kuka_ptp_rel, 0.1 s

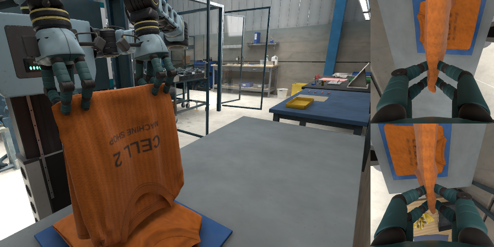R joints 87 34 -71 104 82 -103 67, 481 -109 395, 17 0 -99, 99 0 17, 2, tips 17 -11 129, 19 7 128, -19 9 129, -19 -8 129. L joints 93 36 -78 104 -94 98 -113, 481 106 395, 17 0 -99, -99 0 -17, 2, tips 19 10 128, 19 -8 127, -19 -10 128, -19 9 128. Torso joints 839. Base. Camera 899 -281 486, -61 73 -31, 77 64 -2

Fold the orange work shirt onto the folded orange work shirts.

R: PTP_REL {A1 0.00, A2 -0.05, A3 -0.02, A4 -0.10, A5 -0.02, A6 0.01, A7 -0.05}
R: GRIP(0.0)
L: PTP_REL {A1 -0.02, A2 -0.01, A3 -0.01, A4 -0.08, A5 -0.01, A6 -0.02, A7 -0.07}
L: GRIP(0.0)
SET_base({forward -0.1, left -2.3, turn_left 0.00})
